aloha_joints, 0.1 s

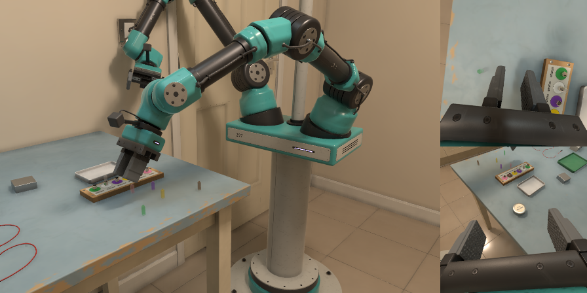R joints 24 16 120 83 43 22, 512 -307 193, 68 61 -40, 73 -63 26, 94. L joints -9 63 57 142 -32 27, 864 39 80, 57 -4 -82, -7 -100 0, 27. Camera 1330 679 399, -74 -59 -32, -63 78 0
[-0.152, 1.101, 0.995, 2.476, -0.558, 0.463, 0.29, 0.419, 0.282, 2.103, 1.448, 0.749, 0.391, 1.00]

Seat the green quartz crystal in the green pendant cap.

[-0.091, 1.086, 1.011, 2.513, -0.526, 0.385, 0.29, 0.418, 0.282, 2.103, 1.448, 0.748, 0.391, 1.00]
